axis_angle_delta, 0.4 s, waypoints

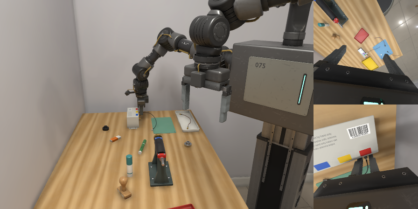R 49 -793 53, -16 -19 -97, -63 -74 25, 19. L 451 -73 387, 0 0 -100, 0 100 0, 110. Base. Camera 964 261 635, -66 -66 -36, -71 71 0

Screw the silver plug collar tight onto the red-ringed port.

right position: 0.1 0.0 0.0; rotation: -0.76 0.65 0.01 13.8; gripper: 0.9
left position: 0.1 0.0 0.0
base: 0.0 0.0 0.0
